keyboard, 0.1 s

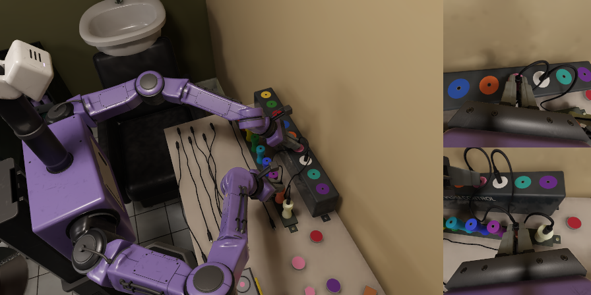R 91 899 567, 60 71 37, 53 0 -85, 11. L 165 876 721, 71 71 4, 2 3 -100, 11. Base. Camera 1006, -8 77 64, 99 10 0

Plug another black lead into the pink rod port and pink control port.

R> x11 L> x11
